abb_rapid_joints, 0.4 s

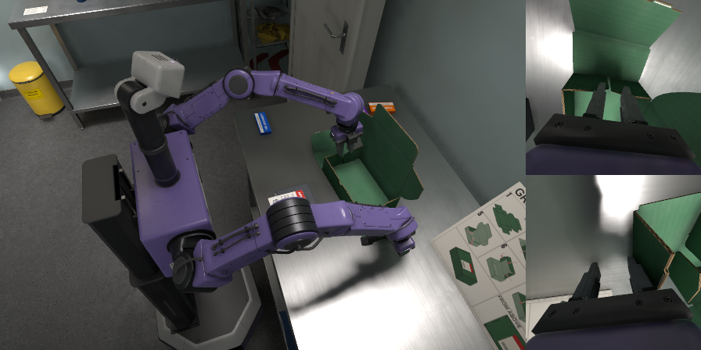R joints 137 9 2 81 7 -41 5, 648 -277 923, 35 7 -94, -6 100 5, 49. L joints 125 0 34 57 -8 -82 -33, 636 80 976, 12 0 -99, 99 5 12, 29. Torso joints 677. Base. Camera 136 -602 1891, 17 58 -80, 95 -30 -2
T_ROB_R: MoveAbsJ [136.7,9.3,2.4,81.3,6.6,-41.4,4.6], vmax, fine, tool0;
T_ROB_R: g_MoveTo 49.3;
T_ROB_L: MoveAbsJ [125.4,0.1,34.3,57.3,-8.2,-82.1,-33.1], vmax, fine, tool0;
T_ROB_L: g_MoveTo 28.6;
Set_torso [676.8];
Set_base [0.0,0.0,0.0];

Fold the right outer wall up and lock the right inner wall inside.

T_ROB_R: MoveAbsJ [137.1,11.5,5.0,79.0,8.7,-45.9,4.4], vmax, fine, tool0;
T_ROB_R: g_MoveTo 49.6;
T_ROB_L: MoveAbsJ [123.1,-0.4,33.8,56.2,-8.6,-81.4,-33.6], vmax, fine, tool0;
T_ROB_L: g_MoveTo 30.0;
Set_torso [675.7];
Set_base [0.1,0.0,0.0];
